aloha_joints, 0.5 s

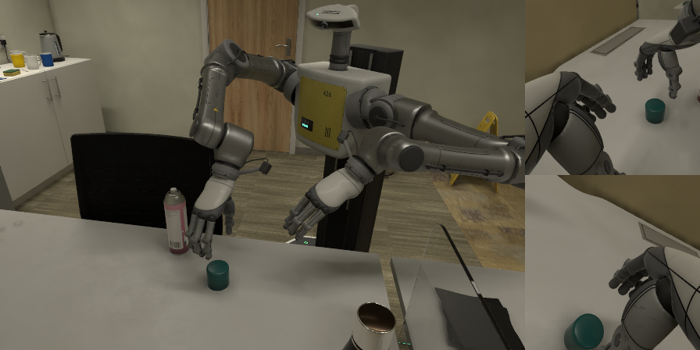R joints 113 5 -114 54 -73 38 -130, 668 251 131, -2 4 -100, 92 40 0, 81, tips 11 2 134, 25 100 135, 6 100 135, -11 101 131. L joints -2 88 10 119 -97 53 -131, 505 362 194, 11 -41 -91, -98 -18 -4, 85, tips 10 0 133, 25 -101 136, 6 -102 135, -11 -103 131. Torso joints 599. Camera 981 834 638, -53 -71 -45, -81 59 3
[-0.034, 1.542, 0.179, 2.076, -1.694, 0.930, -2.286, 0.82, 0.010, 0.000, 0.133, 0.025, -0.101, 0.136, 0.006, -0.102, 0.135, -0.011, -0.103, 0.131, 1.980, 0.094, -1.984, 0.935, -1.273, 0.666, -2.261, 0.78, 0.011, 0.002, 0.134, 0.025, 0.100, 0.135, 0.006, 0.100, 0.135, -0.011, 0.101, 0.131, 0.599]

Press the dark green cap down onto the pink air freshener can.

[-0.034, 1.542, 0.179, 2.076, -1.693, 0.930, -2.288, 0.82, 0.011, 0.000, 0.133, 0.025, -0.101, 0.136, 0.006, -0.103, 0.135, -0.011, -0.102, 0.131, 1.903, 0.029, -2.027, 0.884, -1.324, 0.613, -2.219, 0.69, 0.012, 0.006, 0.134, 0.025, 0.094, 0.135, 0.006, 0.095, 0.135, -0.011, 0.096, 0.131, 0.599]
